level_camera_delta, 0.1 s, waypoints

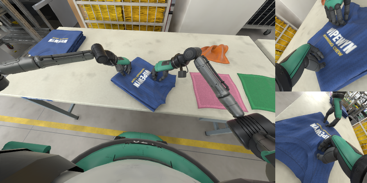R 118 447 344, -1 100 0, -94 -1 35, 14, tips 15 32 124, 22 61 125, 4 62 125, -12 62 121, -28 64 109. L -79 450 391, 0 100 -1, -71 -1 -70, 14, tips 15 -33 125, 21 -61 125, 4 -62 125, -13 -62 122, -27 -64 109. Base. Head 6 53. Camera 1271, -1 87 50, 100 1 0

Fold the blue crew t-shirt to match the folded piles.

R494502490500509500501t500500500i499500500m500500501r500501500l500500500 L498501506500509500501t499501500i500500500m500501500r500499500l500500500 B500500500
